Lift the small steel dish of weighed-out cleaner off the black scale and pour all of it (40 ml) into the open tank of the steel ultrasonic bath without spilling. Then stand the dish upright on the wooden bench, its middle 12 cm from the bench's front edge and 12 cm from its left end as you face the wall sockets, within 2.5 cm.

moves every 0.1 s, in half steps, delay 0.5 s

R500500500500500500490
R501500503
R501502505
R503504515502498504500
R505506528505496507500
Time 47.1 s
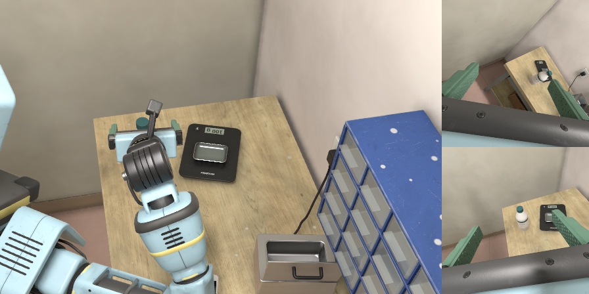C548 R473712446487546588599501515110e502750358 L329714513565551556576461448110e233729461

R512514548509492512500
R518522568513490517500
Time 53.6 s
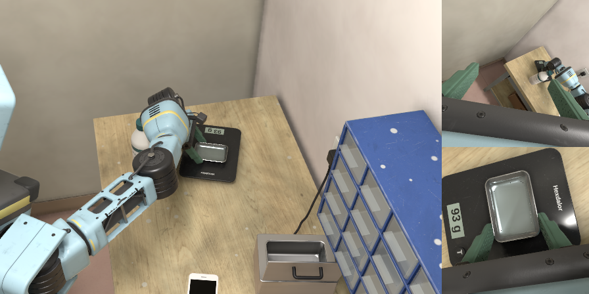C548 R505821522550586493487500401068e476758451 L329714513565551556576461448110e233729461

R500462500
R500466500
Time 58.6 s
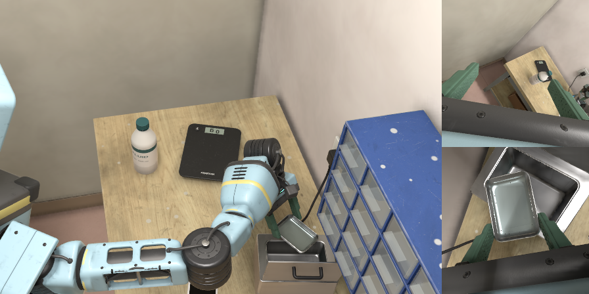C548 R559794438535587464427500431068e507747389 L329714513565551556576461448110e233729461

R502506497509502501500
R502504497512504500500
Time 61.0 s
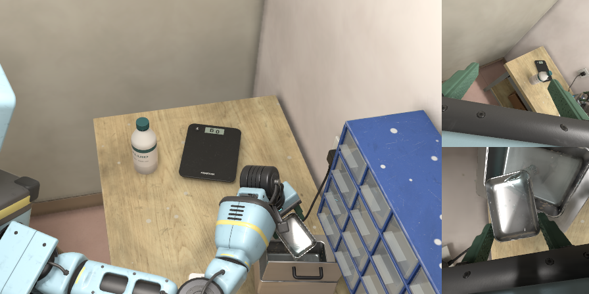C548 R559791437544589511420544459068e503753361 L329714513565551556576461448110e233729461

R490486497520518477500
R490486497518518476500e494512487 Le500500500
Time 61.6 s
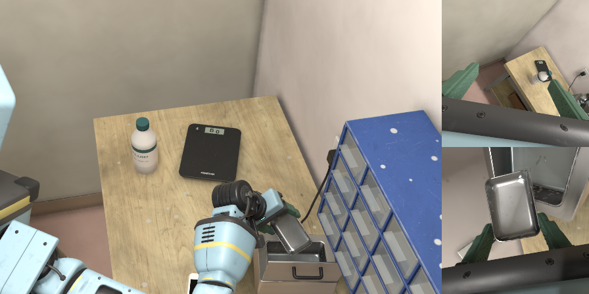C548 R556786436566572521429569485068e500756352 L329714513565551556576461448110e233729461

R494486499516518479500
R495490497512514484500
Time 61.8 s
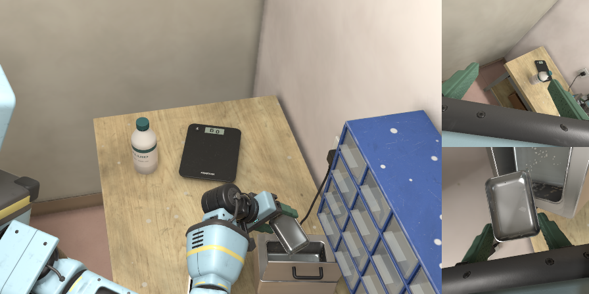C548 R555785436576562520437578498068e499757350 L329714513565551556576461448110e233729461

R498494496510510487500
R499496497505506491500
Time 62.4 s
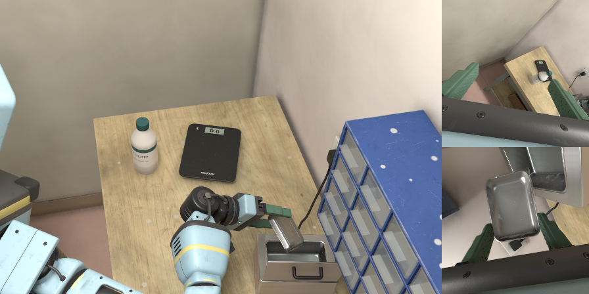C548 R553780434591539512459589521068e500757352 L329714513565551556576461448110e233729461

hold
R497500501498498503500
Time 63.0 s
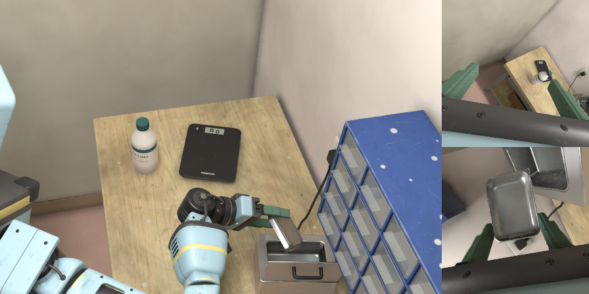C548 R553780434593536511462589524068e500757352 L329714513565551556576461448110e233729461

R466502536473478526500
R460504549471474527500
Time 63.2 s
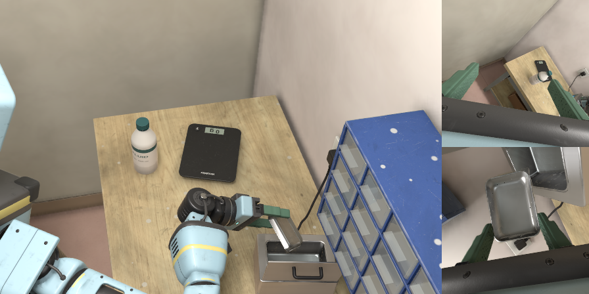C548 R553780434592538512460589523068e500757352 L329714513565551556576461448110e233729461

R456504560469474526500
R453504570464474526500
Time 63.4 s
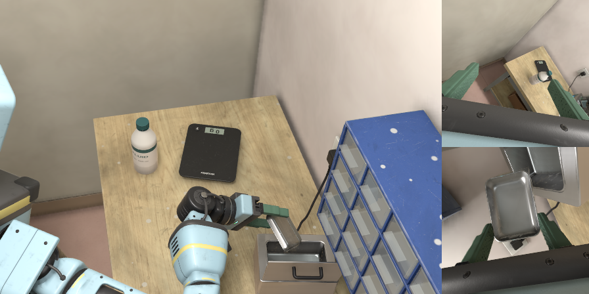C548 R552781435590541513457588519068e500757352 L329714513565551556576461448110e233729461

R451504578464472523500
R449504584465472521500e514462600
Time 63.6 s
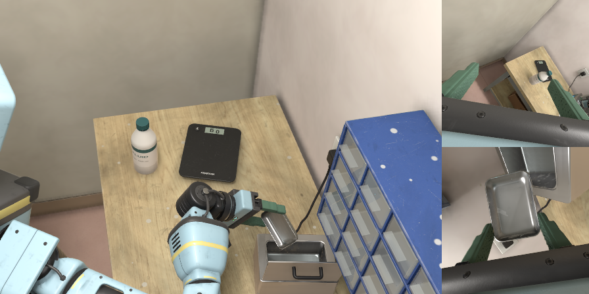C548 R548781438583553516446584506068e501755355 L329714513565551556576461448110e233729461

R448506590466472520500e507458608
R446504594466472515500e499460615
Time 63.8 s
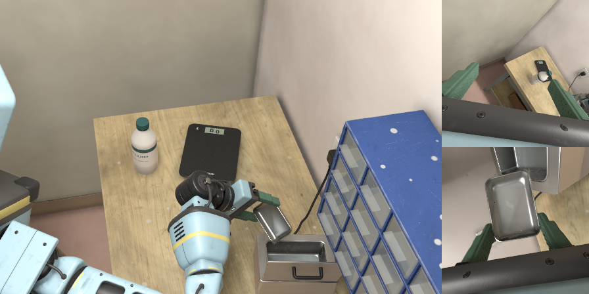C548 R543781444575563518437577491068e504753361 L329714513565551556576461448110e233729461

R445504595465472512500e488468625
R443504599466472511500e477470628
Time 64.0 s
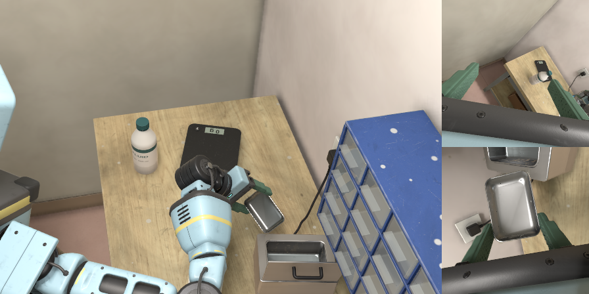C548 R539782450569571516433571478068e505752366 L329714513565551556576461448110e233729461

R442506601467472509500e466476628
R441506602468472507500e454484628
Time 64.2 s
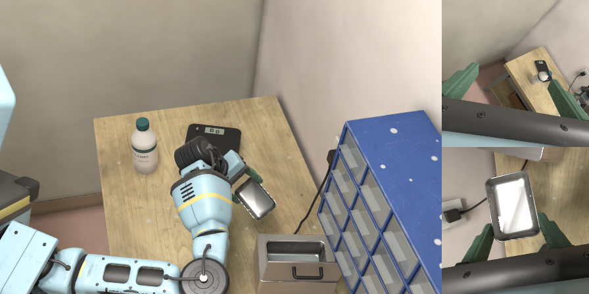C548 R534782460561578514430560462068e507748377 L329714513565551556576461448110e233729461

R439508603469470505500e442488626
R437508602471470502500
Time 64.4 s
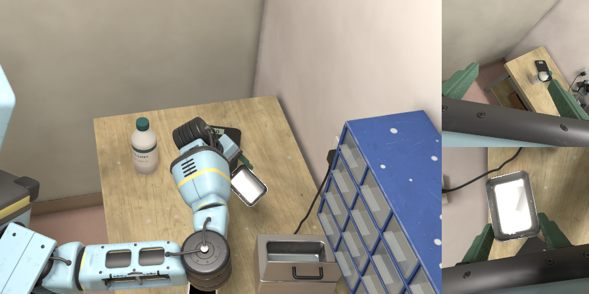C548 R528783470554584509431550447068e507743390 L329714513565551556576461448110e233729461

R435510601472470500500
R431512601475468499500
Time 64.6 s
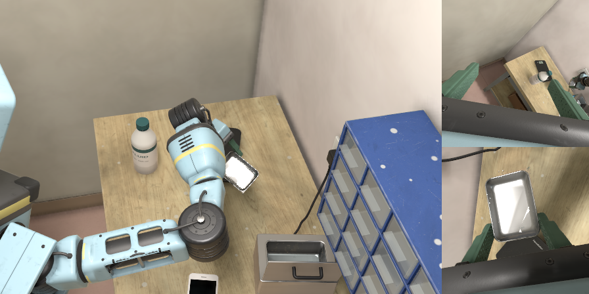C548 R520783484548588502437536431068e502739411 L329714513565551556576461448110e233729461

R427514599479468497500
R424518597481466496500
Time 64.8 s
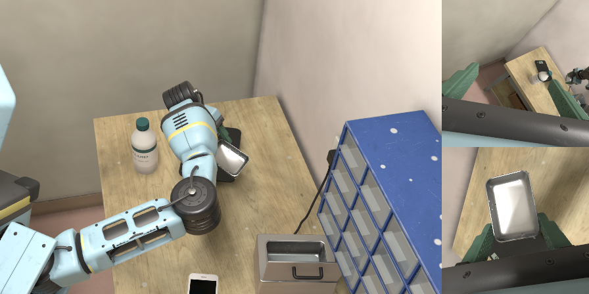C548 R515784493546589497442527423068e499738418 L329714513565551556576461448110e233729461

R418522591490464497500
R410528584498462496500
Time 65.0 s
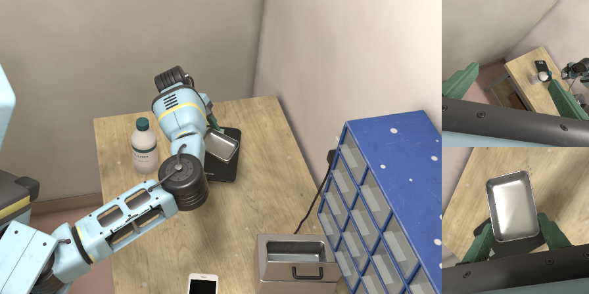C548 R508785504545589492451517414068e492737432 L329714513565551556576461448110e233729461

R404536574501460498500e422518536
R400544558503460499500
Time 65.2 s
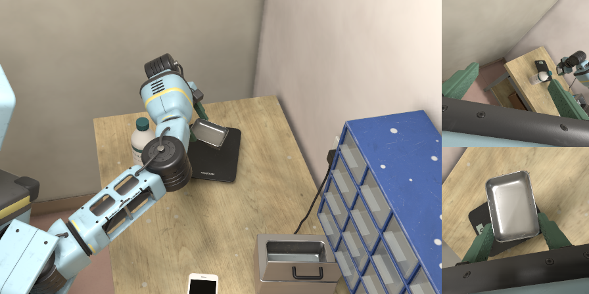C548 R501786515545588489462507408068e481739445 L329714513565551556576461448110e233729461

R398554534503458499500
R396568512500458500500
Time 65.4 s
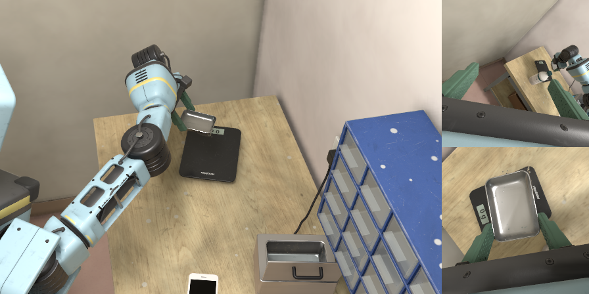C548 R492789526547587488474500403068e468741456 L329714513565551556576461448110e233729461

R410578488500464500500
R420584470499470502500e528524491
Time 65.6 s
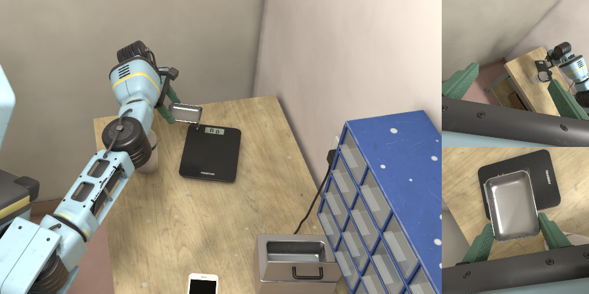C548 R482792536549587493489499401068e457744462 L329714513565551556576461448110e233729461

R443580467499480502500e520522493
R467566474
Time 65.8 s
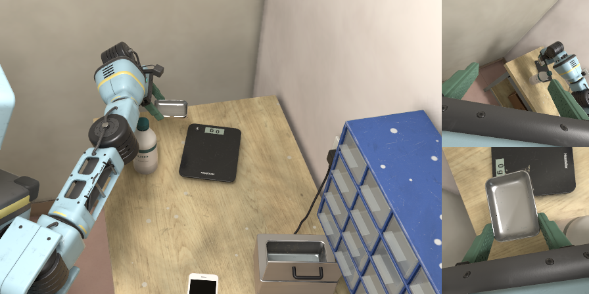C548 R471796542550587501504499400068e451746465 L329714513565551556576461448110e233729461

R483548486502498501500
R492534493
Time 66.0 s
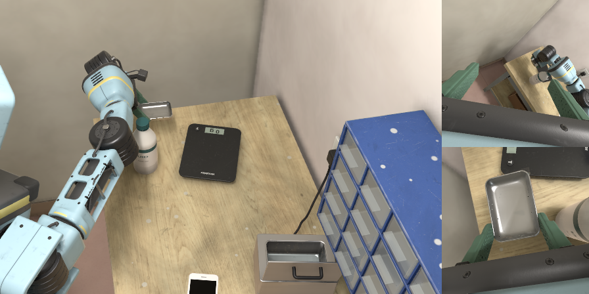C548 R457806544549586511524499403068e453750464 L329714513565551556576461448110e233729461

R498520496
R499512497
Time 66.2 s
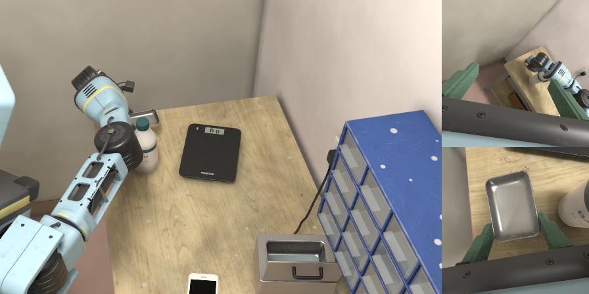C548 R449816540547587516534499406068e455753464 L329714513565551556576461448110e233729461

R500506500
R500506500499500502500
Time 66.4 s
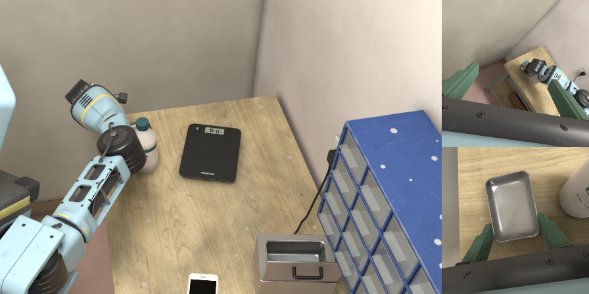C548 R446821538547586517535499406068e455754464 L329714513565551556576461448110e233729461

hold
hold
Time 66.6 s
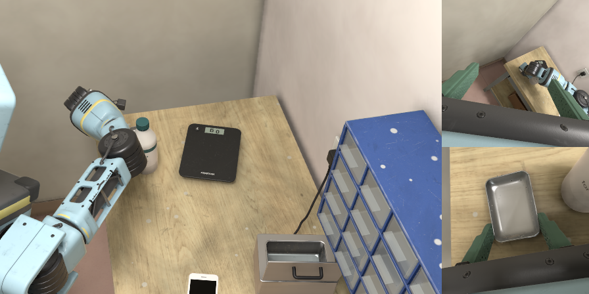C548 R445825538547586518536500407068e456757464 L329714513565551556576461448110e233729461

R500506500500500500532
hold
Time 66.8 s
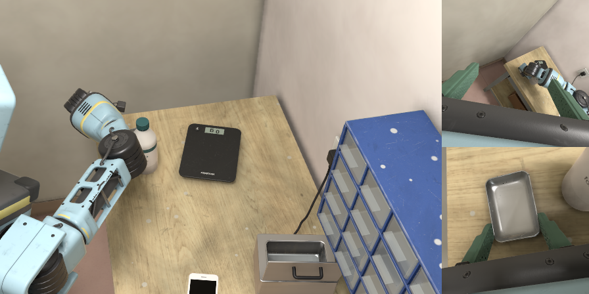C548 R445826537547586518536500407068e456757464 L329714513565551556576461448110e233729461

hold
hold
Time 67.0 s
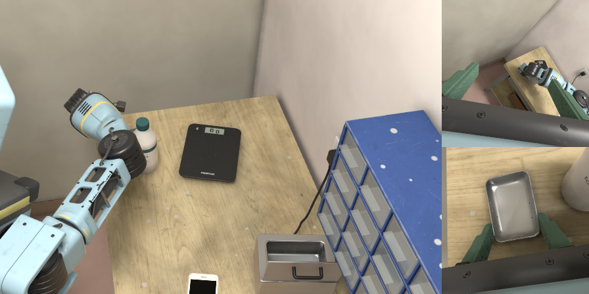C548 R445826537547586518536500407068e456757464 L329714513565551556576461448110e233729461

hold
hold
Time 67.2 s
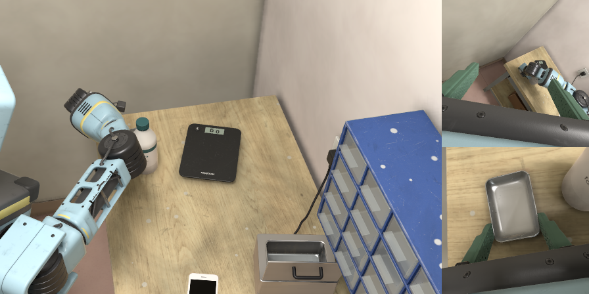C548 R445826537547587518536500407068e456757464 L329714513565551556576461448110e233729461

R500498500
R500494500
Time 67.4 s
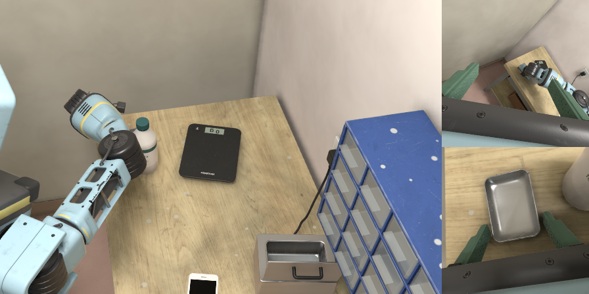C548 R445826537547586518536500407090e455757464 L329714513565551556576461448110e233729461

R500480500
R497460498
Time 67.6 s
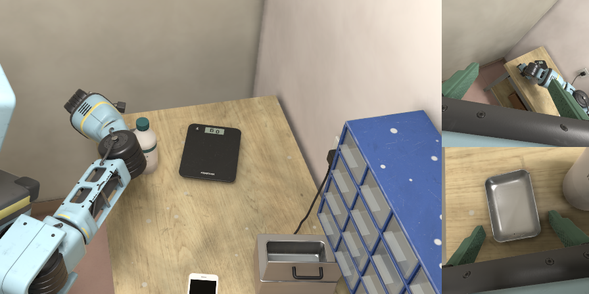C548 R445826537547587518536500407100e455757464 L329714513565551556576461448110e233729461

R489440496
R480424491e501452498
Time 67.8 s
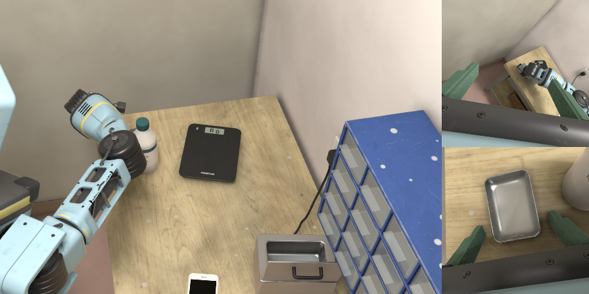C548 R445826537547587518536500407100e456757464 L329714513565551556576461448110e233729461

R475426491
R474440490
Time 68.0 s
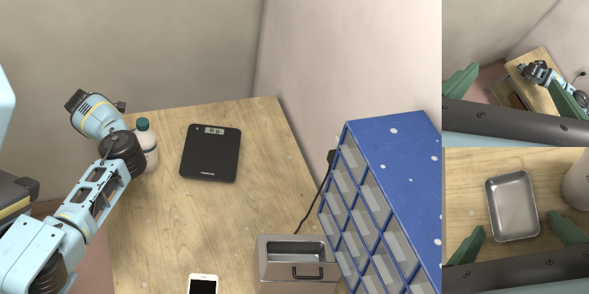C548 R445826537547587518536500407100e456757464 L329714513565551556576461448110e233729461

R478460490
R487476495498500499500
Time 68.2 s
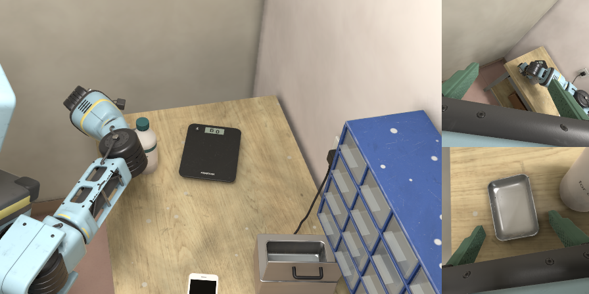C548 R445820537547587518536500407100e457753463 L329714513565551556576461448110e233729461

R494492499
hold
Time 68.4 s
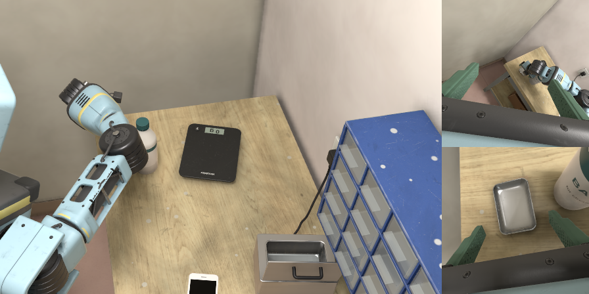C548 R443813536547587518536500407100e457750463 L329714513565551556576461448110e233729461

hold
hold
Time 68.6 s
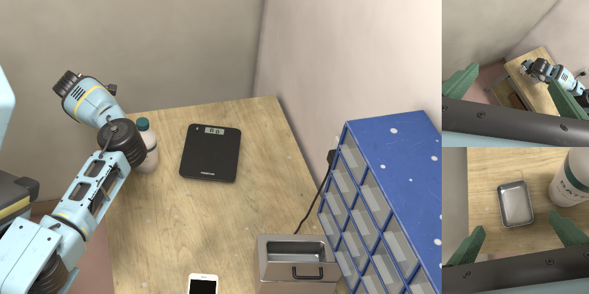C548 R440807535546587518536500407100e456746463 L329714513565551556576461448110e233729461

hold
hold
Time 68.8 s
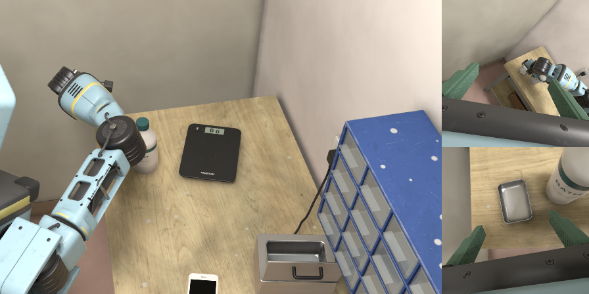C548 R438803535547587518536500407100e455744463 L329714513565551556576461448110e233729461

hold
hold
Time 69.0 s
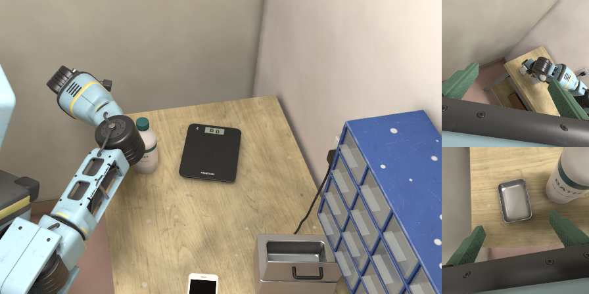C548 R438803535547587517536499407100e455744463 L329714513565551556576461448110e233729461

hold
hold
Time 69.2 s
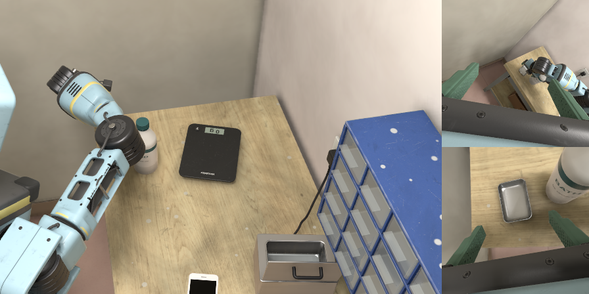C548 R438803535547587517536499407100e455744463 L329714513565551556576461448110e233729461

hold
hold
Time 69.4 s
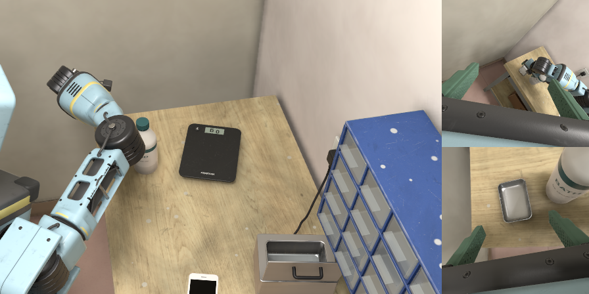C548 R438803535547587517536499407100e455744463 L329714513565551556576461448110e233729461

hold
hold
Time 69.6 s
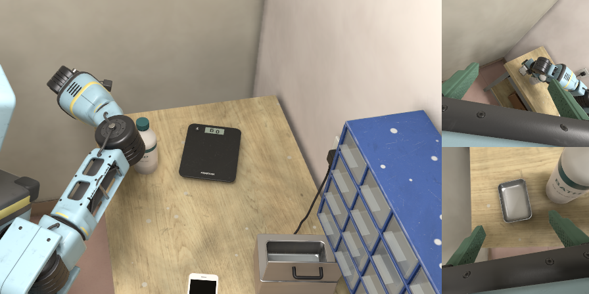C548 R438803535547587517536499407100e455744463 L329714513565551556576461448110e233729461

hold
hold
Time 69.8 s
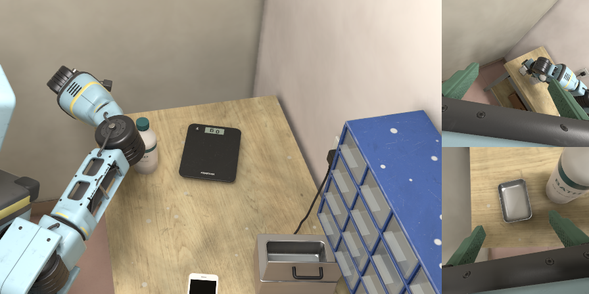C548 R438803535547587517536499407100e455744463 L329714513565551556576461448110e233729461

hold
hold
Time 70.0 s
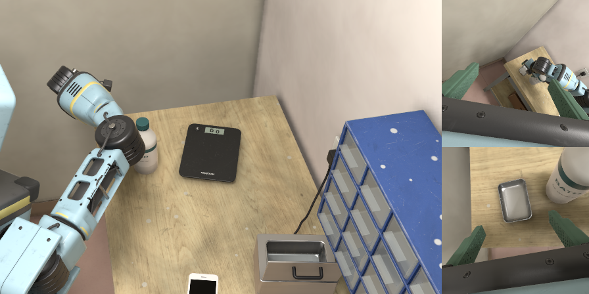C548 R438803535547587517536499407100e455744463 L329714513565551556576461448110e233729461

hold
hold
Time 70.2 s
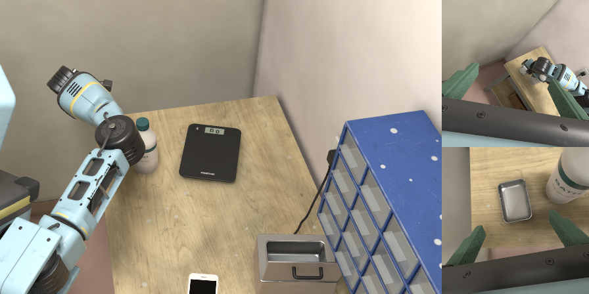C548 R438803535547587517536499407100e455744463 L329714513565551556576461448110e233729461

done
